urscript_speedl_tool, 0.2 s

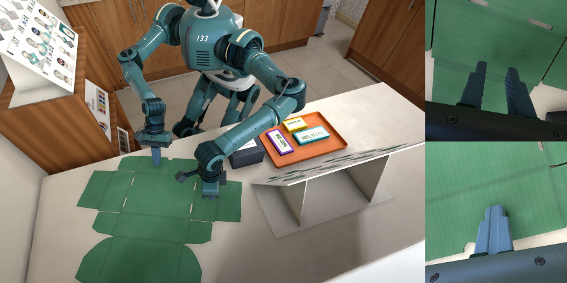R -240 699 474, -8 88 -47, -98 0 17, 0. L -32 679 336, -2 100 1, 3 -1 100, 25. Base. Camera 717, -3 78 63, 100 4 0

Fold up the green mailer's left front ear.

speedl(in_tool([-0.004, 0.001, 0.007, 0.00, 0.00, 0.00]), a=5) # right
rq_move(255) # right
speedl(in_tool([-0.008, 0.071, -0.019, -0.04, 0.07, -1.47]), a=5) # left
rq_move(139) # left
set_base([0.000, 0.000, 0.00])
